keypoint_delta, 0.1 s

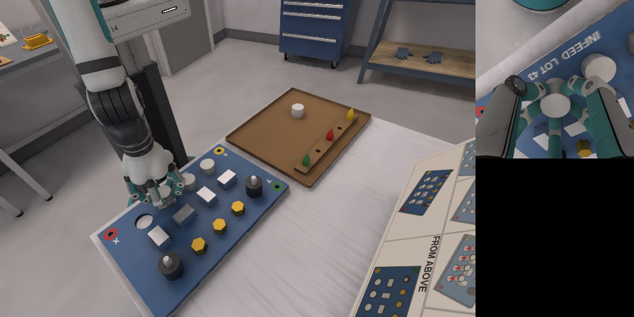R -218 456 349, 0 100 0, 77 0 -64, 33, tips 0 -24 146, 24 -8 146, 15 21 146, -14 20 146, -23 -7 146. Camera 513, -6 71 70, 100 8 0

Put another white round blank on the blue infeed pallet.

R499503500512500490489500509t500524486i467511478m480473478r519473479l532510478
